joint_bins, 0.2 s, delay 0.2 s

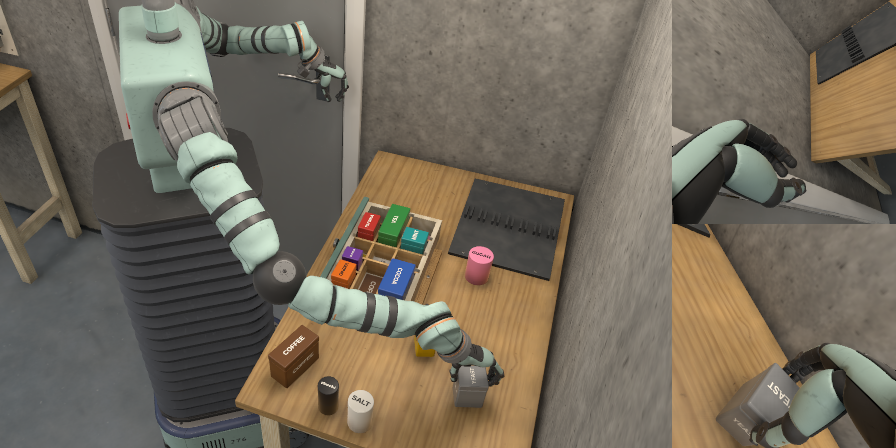R joints 19 57 -19 55 74 -43 12, 476 -591 63, 0 0 -100, 96 -27 0, 57, tips 13 5 105, 18 75 106, 3 74 105. L joints 21 52 -26 130 64 -106 84, 409 236 220, 0 0 -100, -100 0 0, 13, tips 13 -26 105, 18 -52 106, 3 -52 105. Torso joints 375. Base. Camera 24 -1218 1136, 19 71 -68, 97 -25 1

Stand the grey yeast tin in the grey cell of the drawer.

128 128 128 128 128 128 128 121 129 140 128 128 123 128 128 124 128 128 128 128 128 128 128 128 43 128 128 128 128 128 128 128 128 128 128 128 128 128
